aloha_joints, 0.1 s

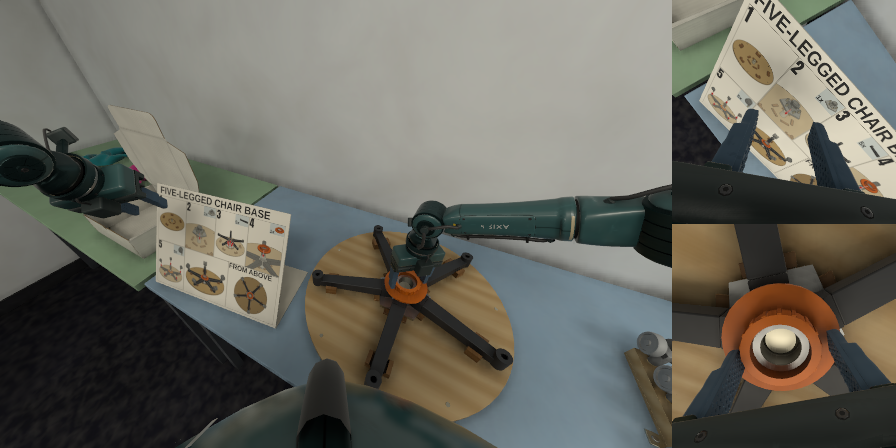R joints 91 42 -114 97 -92 66 47, 466 -207 84, 1 1 -100, 15 -99 0, 79. L joints 96 79 -86 113 73 -67 51, 512 379 307, 61 0 -79, 19 -97 15, 48. Torso joints 421. Base. Camera 114 -3 578, 77 -3 -64, -4 -100 0
[1.679, 1.378, -1.506, 1.966, 1.283, -1.177, 0.883, 0.44, 1.590, 0.734, -1.994, 1.698, -1.612, 1.155, 0.822, 0.72, 0.421, 0.000, 0.000, 0.000]

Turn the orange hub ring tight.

[1.679, 1.378, -1.506, 1.966, 1.283, -1.178, 0.883, 0.44, 1.583, 0.736, -1.985, 1.696, -1.612, 1.160, 0.356, 0.72, 0.421, 0.000, 0.000, 0.000]
